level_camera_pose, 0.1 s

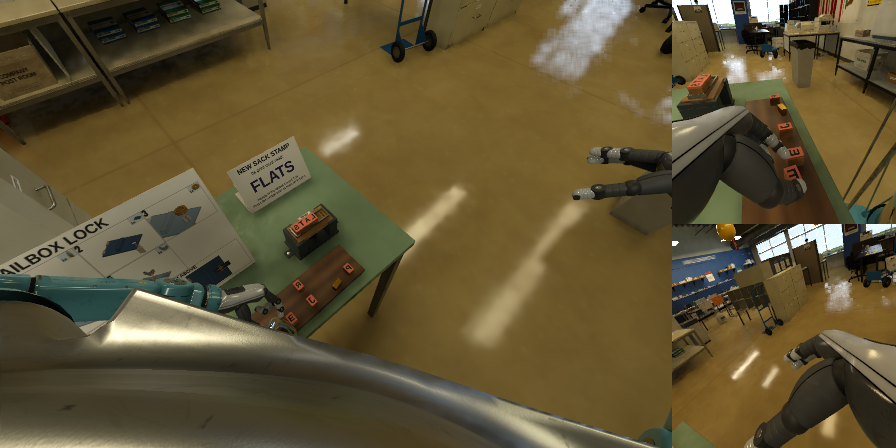R 410 328 307, -67 52 53, 64 4 77, 96, tips 15 -12 123, 21 106 124, 4 106 125. L -151 668 157, 47 79 -41, -66 0 -76, 18, tips 15 -24 124, 15 -71 125, 6 -43 74. Base. Head 16 57. Camera 726, 0 84 54, 100 0 0
R602582327433552553564504577096t500500500i500500500m500500500 L462667289547579459434500424018t500500500i500500500m500500500 B500500500 E500500

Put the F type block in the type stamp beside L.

R603582327 L463670290547579460435500424018
